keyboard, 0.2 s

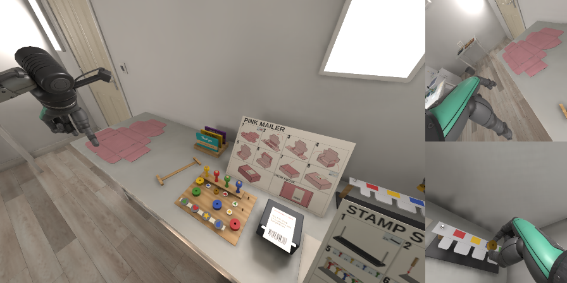R 639 369 273, 1 100 0, 68 -1 74, 10, tips 15 29 124, 16 62 126, 6 45 63, -10 43 56, -22 41 51. L -388 241 367, 0 100 1, 84 1 -55, 96, tips 15 12 123, 24 -106 124, 6 -107 125, -10 -40 66, -21 -39 59. Base. Head 9 31. Camera 569, -1 58 81, 100 1 0

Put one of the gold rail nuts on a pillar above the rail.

R> d43 f1 s17 k1 x10
